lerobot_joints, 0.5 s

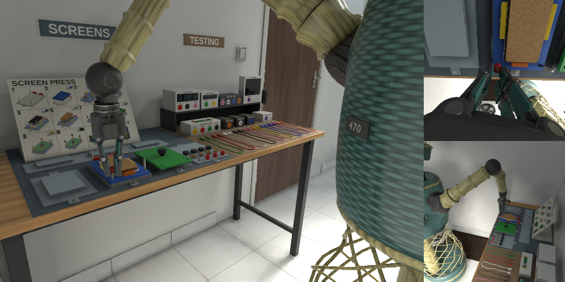R joints 135 27 12 112 -53 -36 106, 681 -298 62, 0 0 -100, -94 -34 0, 15. Torso joints 621. Base. Camera 487 412 349, -10 -95 -29, -99 10 3
{"j1.pos": 135.4, "j2.pos": 26.7, "j3.pos": 12.1, "j4.pos": 112.2, "j5.pos": -52.6, "j6.pos": -35.6, "j7.pos": 106.3, "grip.pos": 13, "t1.pos": 621.1, "forward.pos": 0.0, "left.pos": 0.0, "turn_left.pos": 0.0}

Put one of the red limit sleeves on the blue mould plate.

{"j1.pos": 135.0, "j2.pos": 27.0, "j3.pos": 12.1, "j4.pos": 112.6, "j5.pos": -53.7, "j6.pos": -35.1, "j7.pos": 107.0, "grip.pos": 0, "t1.pos": 620.2, "forward.pos": 0.1, "left.pos": 0.0, "turn_left.pos": 0.0}
